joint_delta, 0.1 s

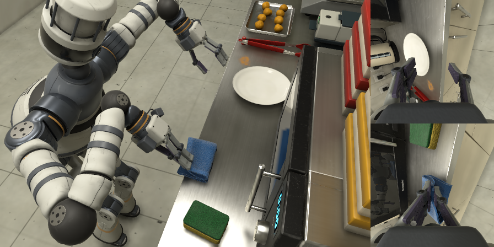R joints 121 39 110 137 -115 -106 172, 424 -123 49, 74 0 -68, -67 -12 -73, 5. L joints 154 72 87 136 -93 -87 -25, 400 255 83, 67 0 -75, -75 0 -67, 75. Torso joints 377. Camera 571 -555 711, -21 63 -75, 95 31 0

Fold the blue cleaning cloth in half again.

R386469606499458419504515 L497500498501497502501500 T501
